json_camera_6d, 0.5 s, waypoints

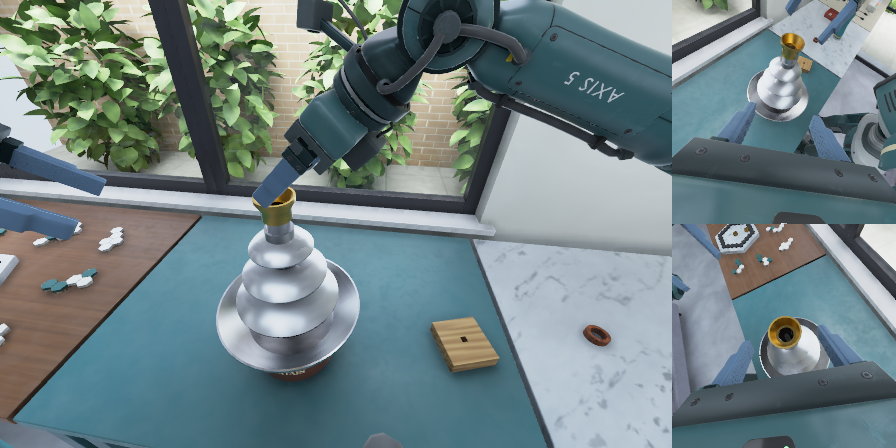R -55 -58 330, -63 43 65, 38 -55 74, 90. L -267 -22 285, 73 36 58, 33 55 -76, 76. Base. Head 8 36. Camera 524, 0 -81 -59
{"right": {"position": [-0.055, -0.058, 0.330], "rotation": [-0.673, -0.717, -0.183, 0.385, -0.551, 0.741], "gripper": 0.090}, "left": {"position": [-0.267, -0.022, 0.285], "rotation": [0.598, -0.750, -0.284, 0.331, 0.553, -0.765], "gripper": 0.076}, "base": [0.000, 0.000, 0.000], "head": [0.145, 0.630]}

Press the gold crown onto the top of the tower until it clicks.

{"right": {"position": [0.040, -0.060, 0.289], "rotation": [-0.674, -0.716, -0.182, 0.384, -0.551, 0.741], "gripper": 0.090}, "left": {"position": [-0.267, -0.022, 0.285], "rotation": [0.598, -0.749, -0.284, 0.331, 0.554, -0.764], "gripper": 0.076}, "base": [0.000, 0.000, 0.000], "head": [0.144, 0.628]}
